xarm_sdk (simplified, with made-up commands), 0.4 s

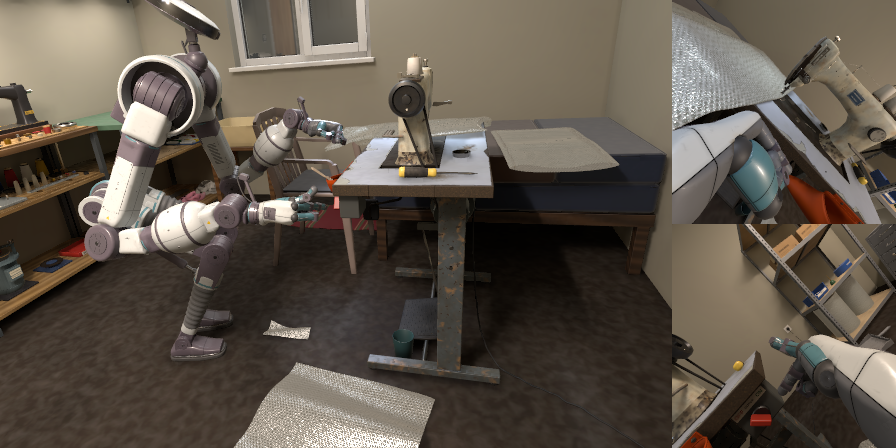R 548 -415 694, 90 40 -18, 42 -91 7, 0, tips 82 107 104, 24 68 156, 8 55 93. L 648 49 782, 14 -95 -29, -96 -20 19, 0, tips 30 -54 100, 26 -60 154, 8 -54 93. Base. Camera 530 -1597 1132, 5 92 -39, 99 -9 -8
right.set_servo_cartesian([547.6, -414.6, 694.4, 160.1, -78.7, 44.2])
right.set_gripper_position(0)
right.move_thumb(81.5, 107.3, 103.5)
right.move_index(24.4, 68.2, 155.9)
right.move_middle(8.1, 54.6, 93.0)
left.set_servo_cartesian([648.1, 48.6, 782.0, 146.6, -69.6, -46.8])
left.set_gripper_position(0)
left.move_thumb(29.7, -54.2, 99.9)
left.move_index(26.1, -60.3, 153.9)
left.move_middle(8.4, -54.1, 93.1)
base.move(0.0, 0.0, 0.0)

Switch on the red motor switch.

right.set_servo_cartesian([550.4, -397.2, 691.1, 170.9, -78.4, 31.9])
right.move_thumb(34.0, 52.2, 96.6)
right.move_index(24.4, 69.9, 155.8)
right.move_middle(8.8, 54.2, 92.5)
left.set_servo_cartesian([635.8, 45.4, 775.7, 143.8, -71.7, -43.6])
left.move_thumb(30.0, -54.7, 99.3)
left.move_index(26.1, -59.3, 152.9)
left.move_middle(8.1, -54.5, 93.2)
